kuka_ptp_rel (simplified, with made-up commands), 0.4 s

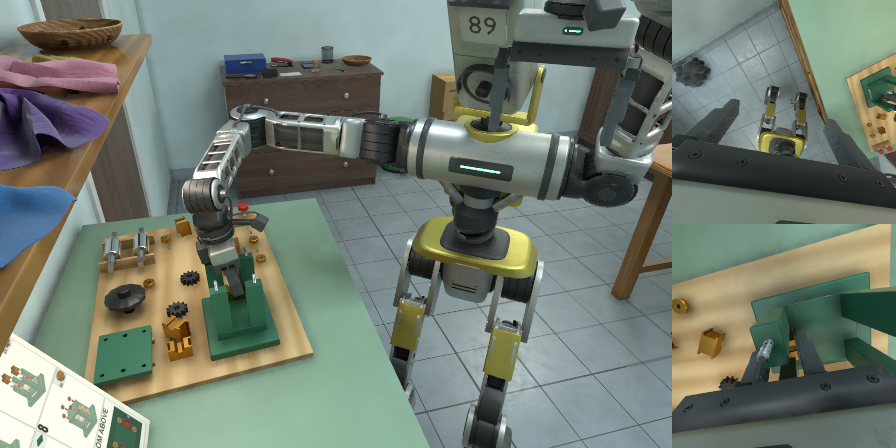R joints 108 81 -112 102 -80 88 67, 368 -409 900, -11 11 -99, 74 68 -1, 33. L joints 160 4 -139 56 -17 111 -148, 392 94 1305, 0 0 -100, 0 -100 0, 110. Torso joints 366. Base. Camera 969 80 1486, -78 -35 -51, -40 91 0

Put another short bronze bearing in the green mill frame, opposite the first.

R: PTP_REL {A1 2.14, A2 -0.02, A3 2.31, A4 0.23, A5 0.78, A6 4.44, A7 0.95}
